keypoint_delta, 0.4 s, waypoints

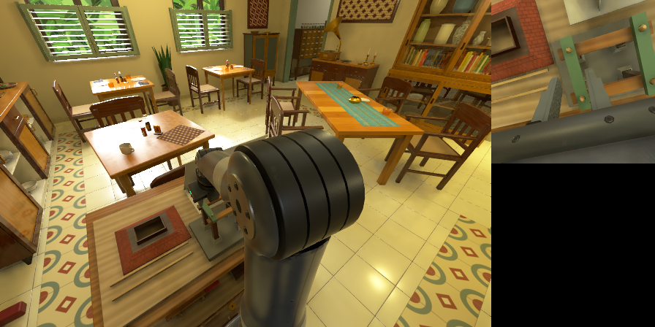R -135 492 464, -22 93 30, 81 0 59, 33. Base. Camera 719, 0 59 81, 100 0 0

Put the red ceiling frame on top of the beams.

R499501500497499498504499503 B500497500
